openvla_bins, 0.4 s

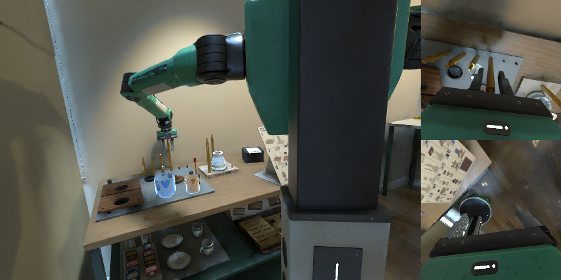R 688 -273 924, 7 97 22, 98 -4 -17, 110. L -243 63 1280, 8 97 22, 92 -15 35, 34. Base. Camera 461, -7 -97 -22

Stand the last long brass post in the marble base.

128 128 128 128 128 128 255 128 128 128 129 128 129 0 128 128 128
